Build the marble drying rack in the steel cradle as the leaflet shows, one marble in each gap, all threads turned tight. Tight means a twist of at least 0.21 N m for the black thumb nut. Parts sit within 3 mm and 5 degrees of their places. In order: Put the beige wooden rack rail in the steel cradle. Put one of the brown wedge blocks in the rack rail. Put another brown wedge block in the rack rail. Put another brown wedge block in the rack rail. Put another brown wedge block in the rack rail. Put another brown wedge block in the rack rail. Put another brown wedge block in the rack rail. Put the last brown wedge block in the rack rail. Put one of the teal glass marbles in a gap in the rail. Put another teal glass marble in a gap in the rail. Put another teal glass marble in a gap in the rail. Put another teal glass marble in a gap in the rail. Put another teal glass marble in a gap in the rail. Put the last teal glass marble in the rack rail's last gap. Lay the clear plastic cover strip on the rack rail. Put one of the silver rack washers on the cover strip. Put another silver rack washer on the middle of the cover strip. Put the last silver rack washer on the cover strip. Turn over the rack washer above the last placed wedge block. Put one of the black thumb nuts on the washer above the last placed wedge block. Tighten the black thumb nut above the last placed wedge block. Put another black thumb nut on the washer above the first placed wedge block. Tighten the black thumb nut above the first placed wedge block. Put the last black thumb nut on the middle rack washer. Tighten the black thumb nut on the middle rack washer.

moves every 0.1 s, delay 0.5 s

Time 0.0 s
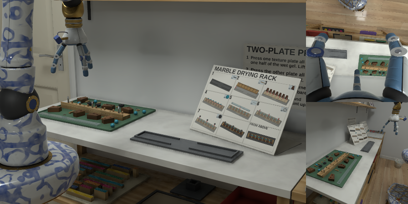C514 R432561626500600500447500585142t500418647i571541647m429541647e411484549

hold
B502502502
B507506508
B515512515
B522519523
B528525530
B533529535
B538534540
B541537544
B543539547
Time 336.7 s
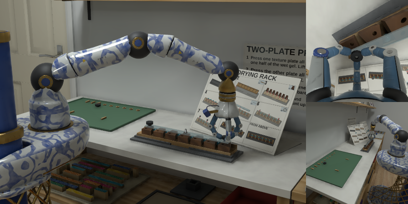C514 R565626617500600499500501600027t500478632i517510632m481511632e487540623

R501499500500527500500
R501499500500541500500i498500499m501499499
R500500500500552500500
R500500500500556500500
R500500500500557500500
R500500500500557500500
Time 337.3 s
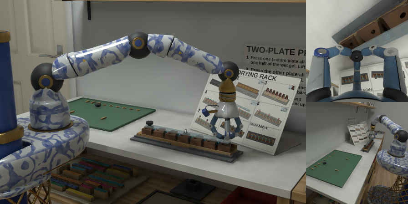C514 R565626617500600499528501596027t500478632i519509632m482511632e487540623

R500500500500557500500
R500500499501557500500
R499500499501557500500e499504509
R499500500500556500500t500501500
R500500500500557500500
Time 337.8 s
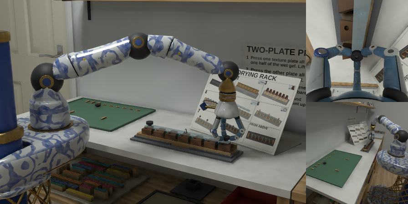C514 R565626618501600499594500534027t500478632i518509632m482511632e487541627

R500500499500557500500
R499500499500557500500
R499500500500557500500
R499500500500557500500
R499500500500557500500
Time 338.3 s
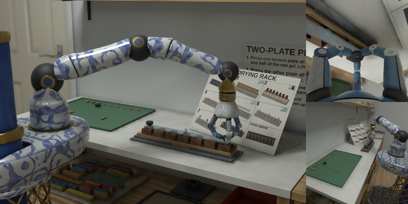C514 R565625618501600499575499434026t500479632i518509632m482511632e487544631

R499500500500557500500
R500500501500556500500
R500500500500557500500i498499499
R499500500501557500500i497500499e500507507
R499500501500553500500
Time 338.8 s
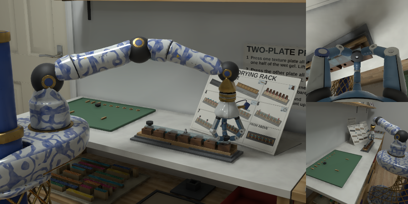C514 R565625617501600499468499405027t500478632i518509632m482511631e487546634

R500500500500533500500
R500500500500512500500
hold
hold
hold
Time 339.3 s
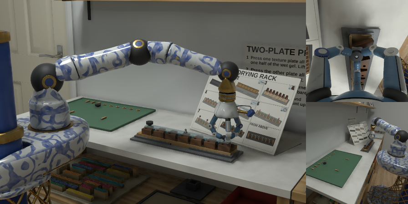C514 R565625618501600499405500470026t500478632i518509632m482511631e487549637

hold
R500499500500494500500i499500500
R500499500500486500500i499500500m501500500
R500499500500470500500t500499500i501500500m499501500
R500499500500454500500t500498500i502501500m498501500
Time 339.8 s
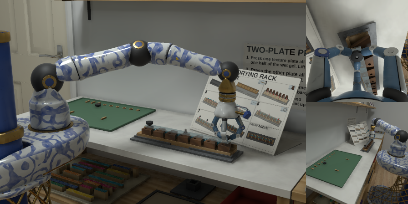C514 R565626618501600499402501480026t500478632i518509632m482511631e487549637

R500499500500447500500t500497500i503501500m498502500
R500500500500446500500t500497500m498502500
R500500500500446500500i502501499
R500500500500446499500t500498500i502502500
R500500500500446500500i502502500m499500500e499497498
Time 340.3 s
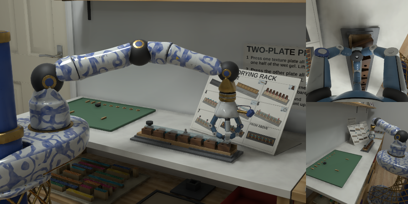C514 R565625618500600499426500433029t500477632i520510632m480511632e487548635

R500500500500450500500m499500501
R500500499500468500500m499500501
Ri500501501
Ri500501500m499500500
hold
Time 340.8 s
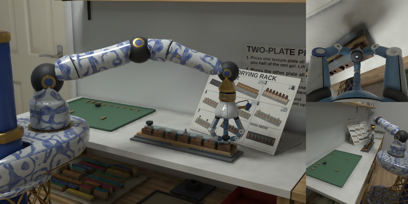C514 R565625618501600499508499400035t500474632i522512632m479513632e487545633

Rt500503501i497499500m502498500
Rt500509500i493496500m508496500
R500500501t500501500i499499500m501499500
Rt500503498i495497497m505497497
Rt500505496i493496494m507496494
Rt500509496i489494493m511494493
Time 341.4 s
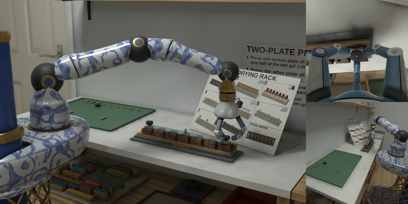C514 R565625617501600499535499406036t500474632i522513632m477513632e487545632

Rt500506498i492496496m508496496
R500500500500502500500t500506498m508496496
R500501500500506500500i492496496
R499502500500519500500t500506497m509495495
R499502500500532500500
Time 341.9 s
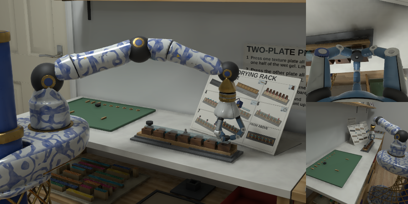C514 R565626618500600499535499406024t500479631i517510630m483510631e487545632

R500502500500538500500t500506497i490496495m509493495
R500502500500540500500m508493495
R500502500500540500500
R500502500500540500500i489497495
R499502501500540500500
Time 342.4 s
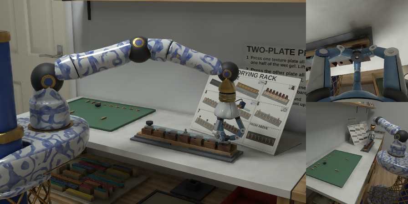C514 R565626618501600499501499400023t500480631i518508631m484511631e487545633

R499502501500538501500
R499502501500524501500i488500495m507491495
R500501500500509500500
Ri487503495m505489495
hold
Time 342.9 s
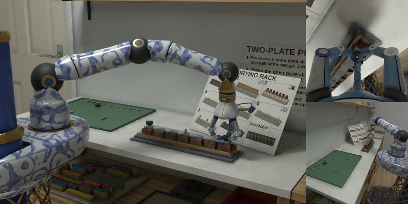C514 R565626618501600499434500425023t500480631i519506630m485512631e487547635

Ri487504495m505488495
R499501501500507500500
R499502501500518500500
R499502501500527500500i486504495m505488494e500506506
R499501501500531500500
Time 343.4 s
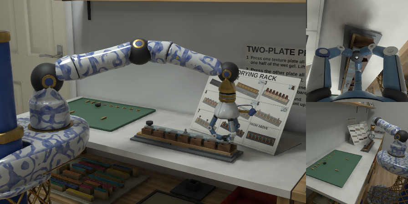C514 R565626618501600499424500434023t500480631i518505630m485512631e487547635

R500501502500526500500t500507496i487503495m504487495
R500501501500514500500i490499495m503487495
hold
hold
R500500500t500506496i492498496m502489496
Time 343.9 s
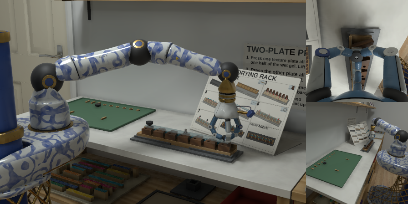C514 R565626618501600499405501467023t500480631i515511631m486512630e487549637

R500499500t500503499i496499499m501496499
Rt500499500i500501500m500501500
R501497500t500499500i501501500m499500500
R501491500t500498500m498500500
R500485500t500498499i501501499m498500499
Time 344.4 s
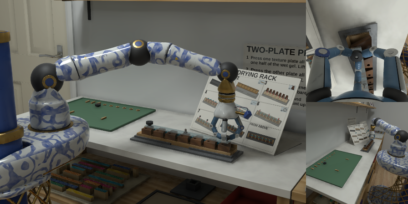C514 R565626618501600499404501473023t500479631i515511631m486512630e487549637

R500482500t500496500i503502500m496501500
R500484500i505502501m494501501
R500490500t500497501i505501501m494500502
hold
Ri502500501m497500501
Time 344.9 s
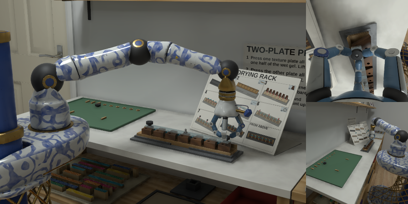C514 R565622618501600499403501474027t500477632i517512631m484513631e486547637

hold
R498500502500499500500
R490500512500493501500i501500500
R481500524500486501500
R472499537500479500500
R465499546500473500500
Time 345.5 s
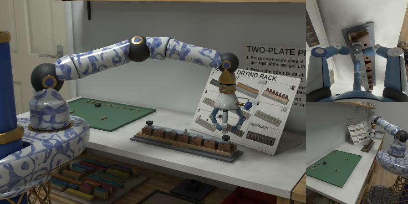C514 R565618618501600499403501475038t500473632i523514632m477514632e486545636

R461499550500471500500
R460499551499470501500e465477535
R460498551499470501500e465480531
R460499552500470501500e466480525
R460499551500470501500e467481520
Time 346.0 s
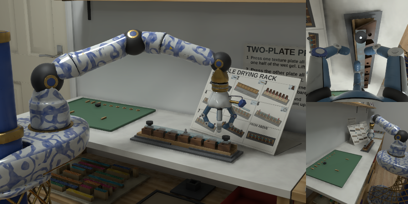C514 R556618630501600500412501452038t500473632i524514632m477514632e477535650

R461499551500470501500e467483517
R462498550500471501500
R461499550500471501500
R461499550500471501500
R461499551500470501500
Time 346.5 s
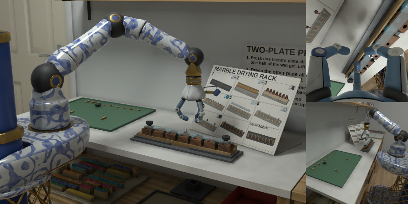C514 R534618657501600500451501413038t500473632i524514632m477514632e457523666

R461499551500470501500
R461499550500470500500
R461499550500471500500
R461499551500471501500
R461499550500471501500
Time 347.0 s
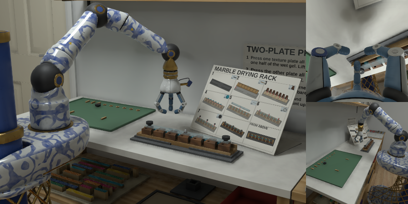C514 R511617687501600500511500401038t500473632i524514632m477514632e441516672

R461499550501470501500e482506511
R461499550501470501500
R462500550501471500500
R462500550501471500500
R462500550501471501500
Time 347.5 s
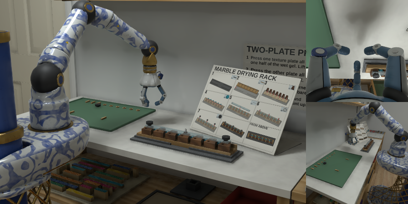C514 R492617712501600499558499418038t500473632i524514632m477514632e429515677

R461502551501471501500
R462507550501471501500
R464516547501472500500
R467522544501474500500
R474522534501480501500
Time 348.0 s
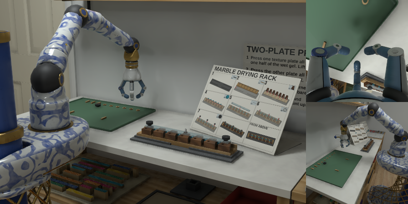C514 R471617739501600499592499462038t500473632i524514632m477514632e422522684

R483517523501487501500
R492509511501494500500
R498504504501498500500
hold
hold
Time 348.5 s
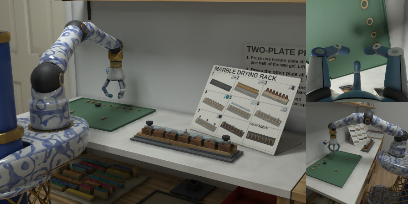C514 R449625766500600499599500515038t500473632i524514632m477514632e420542694

hold
B500507500
B500518500
B500529500
B500536501
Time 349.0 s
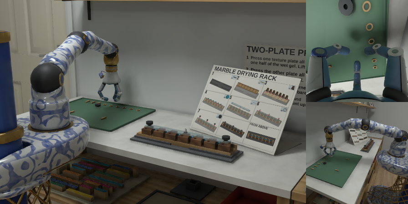C514 R447628769500600499598500521038t500473632i524514632m477514632e421546695

B500538501
B500535500
B500528500
B500517500
R501499499
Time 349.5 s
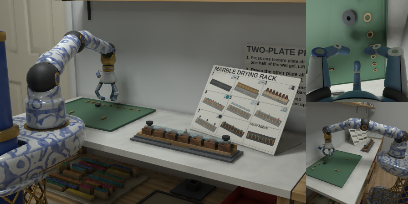C514 R440628774500600500598500521038t500473632i524514632m477514632e411546701

hold
hold
hold
hold
hold
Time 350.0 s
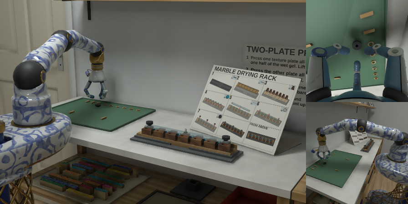C514 R428628782500600499598500521038t500473632i524514632m477514632e401546708

R500508500
R499517501
R499520501
R499519501501500500500
R500517500
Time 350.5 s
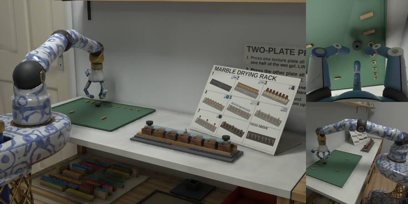C514 R428628782500600500598500521038t500473632i524514632m477514632e401546708

R500514500
R500508500
hold
hold
hold
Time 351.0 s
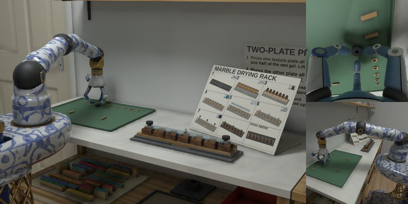C514 R427637783500600500598500521038t500473632i524514632m477514632e402551709

hold
Rt500506500i495497500m504497500
Rt500511500i491495500m509494500
Rt500501499i498499499m501499499
Rt500502499i496498498m504498498
Rt500501498i497498497m503498497
hold
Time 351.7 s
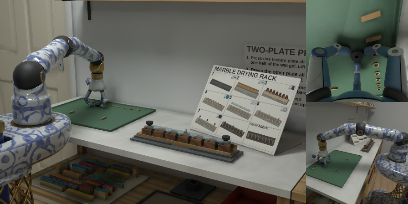C514 R427639783500600500598500521037t500474632i523513632m477514632e402552709

R500498500m503498499
R500494500i497499499
R500491500
R500490499
R500489499i497498499
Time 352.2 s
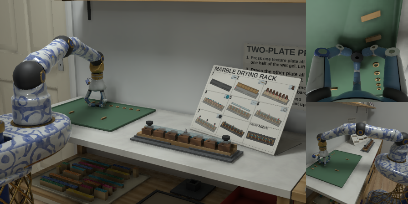C514 R427639783500600500598500521026t500479631i518510631m482510631e402552709

R500488500
R500490500
R500495500
Rm503499499
hold
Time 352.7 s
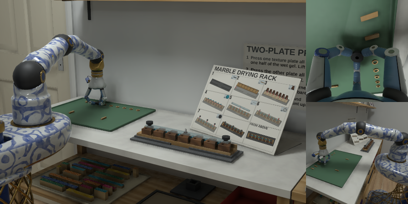C514 R427636782500600500598500521026t500479631i518510631m482510631e401549709

hold
R508499489500494500500
R516497476500487500500
R525494464500480500500t500502500
R532494455500476500500
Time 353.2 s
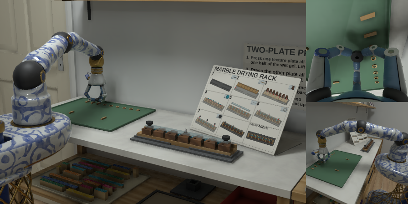C514 R427632783500600500598500521026t500479631i518510632m482510632e401548708

R535494451500473500500m503498498
R536493449499472500500
R536493449499472500500
R537494449500472500500
R537494449500472500500
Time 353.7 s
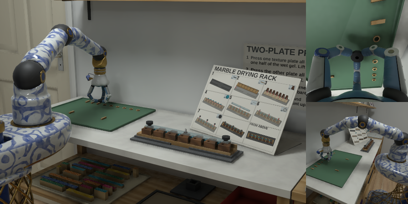C514 R438631768500600501588500547025t500479632i518510632m482510632e405533702

R537493449499472500500
R537493450499473500500
R537494450499473500500
R536494450500472500500
R536494450500472500500e520491472
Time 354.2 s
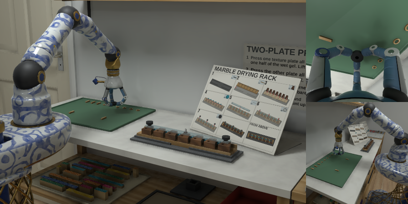C514 R458628741500600501553499585025t500479632i518510632m482510631e418517688

R537494449500472499500
R537494449499472499500
R537494449499472500500
R537494450500472500500
R537494450500473500500
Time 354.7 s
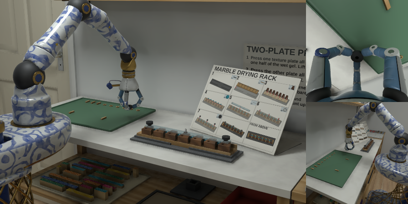C514 R478624713500600501504499600025t500479632i518510632m482510631e431510672

R536494450500473499500
R536494450500472499500
R537494449500472499500
R537494449500472500500
R536494450499472500500
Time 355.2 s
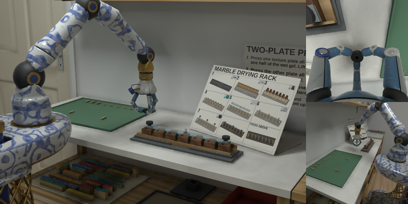C514 R496622688500600500457500591025t500479632i518510632m482510631e442508654

R536495450499473499500
R535496453500474499500
R528499462500479499500t500502498i497499498m503499499
R519502473500485499500
R509502487500493499500
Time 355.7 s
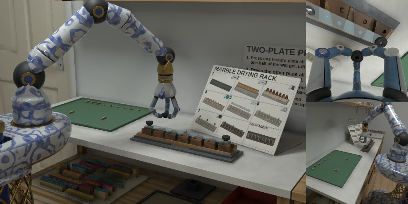C514 R516619661499600500418499557025t500479632i518510632m482510631e452513637

R503500496
hold
hold
hold
hold
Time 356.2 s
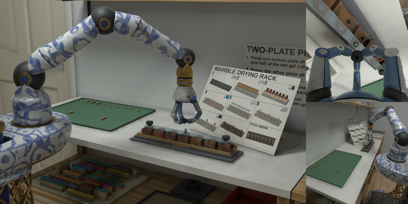C514 R530618641500600500403500522025t500479631i518510631m482510632e458520626

hold
R500500501
hold
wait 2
R500504499
R500508499
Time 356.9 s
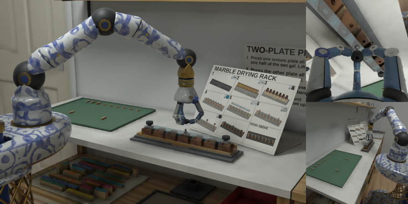C514 R530618641500600500402500522025t500479631i518510631m482510632e458520626

R500510499
R500509499
R500507499
R500505500
R500504500
R500503500
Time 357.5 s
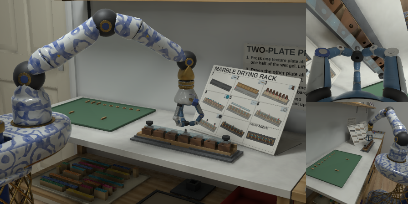C514 R531621640500600500402500522025t500479631i518510631m482510632e459521626

hold
R500501500
hold
Rt500501501m504499498
hold
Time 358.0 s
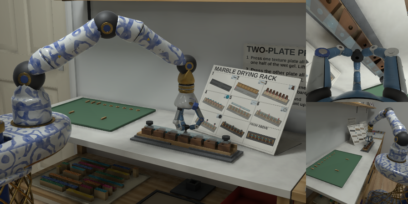C514 R531624640500600500402500522025t500480631i518510631m482510632e460523626

hold
R499501500i498499499
R499503500t500500499i499500500m502500500
R500503499
R500503499500501500500
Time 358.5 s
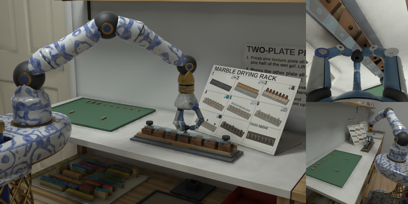C514 R531624640500600500402500522025t500479632i518510631m482510631e460523626

R500502499500511500500t500501500
R500501499500524500500m502499498
R499500499500540500500
R499500500500552500500m501497499
R500500500500557501500
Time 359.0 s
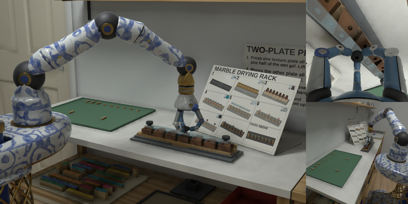C514 R531625640500600500403500524026t500479632i518510632m482511632e460523626

R500500499500558501500
R499500499500558500500
R499500499500558500500
R499501500500558501500e499502519
R499501500500555501500
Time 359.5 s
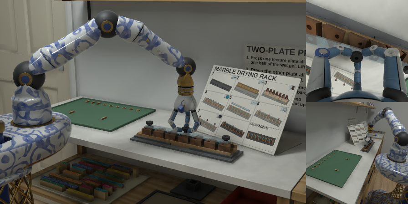C514 R530626640500600500455500589026t500479632i518510632m482512632e460523631

R499500500500534501500
R499500499500512500500
hold
hold
R500500499500521501500
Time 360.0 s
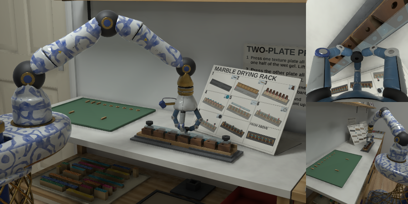C514 R530625640500600500553500585026t500479632i518511632m482512632e459523640

R500500499500543501500
R499500500500551500500
R499500500500552500500
R499501500500552501500
R499501500500552501500
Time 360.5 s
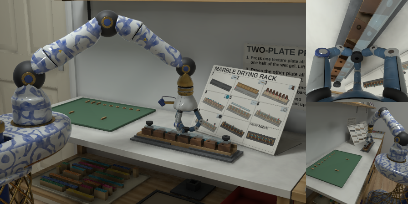C514 R530625640500600500574500568026t500479632i518511632m482512632e459523642

R499500500499552500500
R499500501499552500500
R499501501500552500500m501498499
R500501501500549500500
R499500501500530500500
